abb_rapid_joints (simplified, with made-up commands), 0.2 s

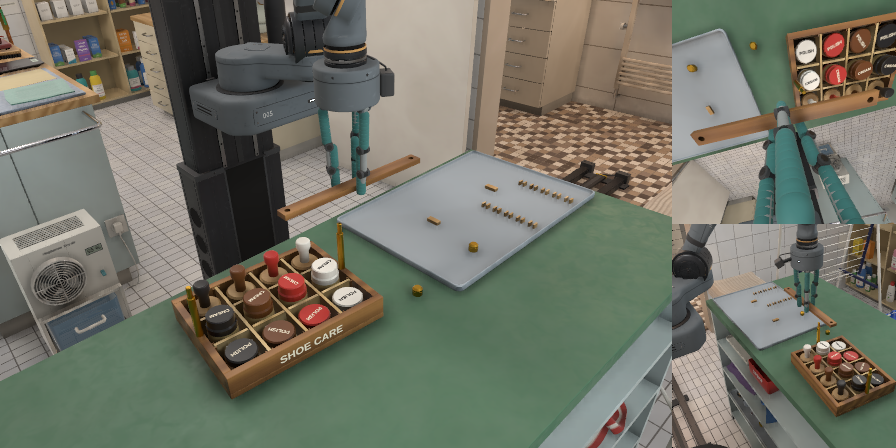R joints -31 60 22 106 -16 61 -73, 497 -88 189, 0 1 -100, 46 -89 -1, 36. Torso joints 820. Base. Camera 1102 -609 602, -66 53 -53, 65 76 -5
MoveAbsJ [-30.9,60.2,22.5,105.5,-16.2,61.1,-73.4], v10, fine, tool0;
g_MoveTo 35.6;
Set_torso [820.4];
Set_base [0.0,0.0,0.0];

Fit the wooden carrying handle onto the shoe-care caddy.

MoveAbsJ [-23.6,58.6,23.4,100.8,-17.6,65.5,-79.4], v300, fine, tool0;
g_MoveTo 31.9;
Set_base [0.0,0.2,0.0];
